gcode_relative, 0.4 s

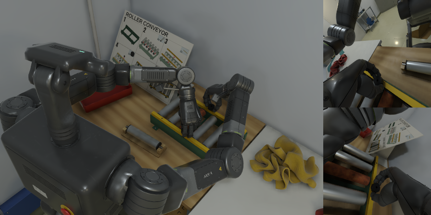R 620 -145 86, 0 0 -100, 41 91 0, 26, tips 16 28 124, 24 69 126, 6 69 126, -10 43 56, -22 42 50. L 445 -112 84, 0 0 -100, 71 71 0, 20, tips 16 -29 124, 23 -64 125, 6 -64 125, -10 -40 63, -21 -39 57. Base. Camera -247 -435 1026, 58 36 -73, 54 -84 1

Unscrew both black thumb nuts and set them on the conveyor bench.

T1 G91 G1 X-1.2 Y1.5 Z0.6 A0.0 B-0.2 C-38.8 S29.4
T1 M100 (middle) 0.0 -0.3 0.1
T2 G91 G1 X-1.2 Y0.9 Z0.1 A-0.2 B-0.2 C38.7 S5.6
T2 M100 (middle) 0.2 1.3 -0.6
T2 M100 (ring) 0.1 0.3 -2.5
T2 M100 (little) -0.2 -0.1 -2.2
